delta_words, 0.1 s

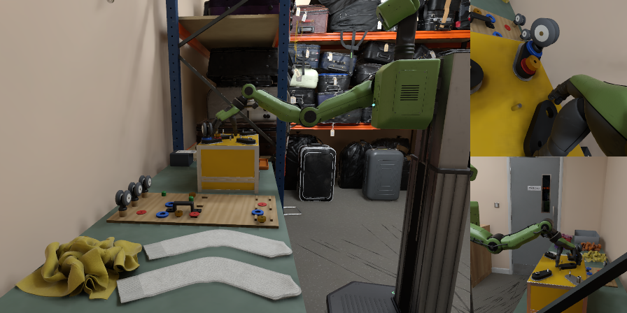R -53 172 1311, -13 96 27, -91 -1 -41, 96, tips 15 -12 123, 24 106 124, 6 106 125, -10 40 66. Base. Camera 391, 0 20 98, 100 0 0

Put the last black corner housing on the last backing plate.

R down 3 tipaway 0t500500500i500500500m500500500r500500500 B500500500
